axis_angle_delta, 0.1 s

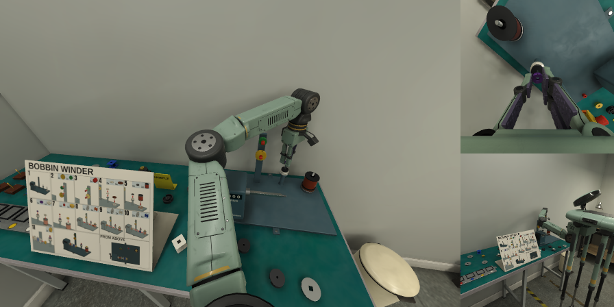R 781 -156 156, 1 0 -100, -71 70 0, 17. Base. Camera 243 12 555, 80 11 -58, 14 -99 0

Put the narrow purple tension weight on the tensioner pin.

position: 0.0 0.0 -1.0; gripper: 1.0
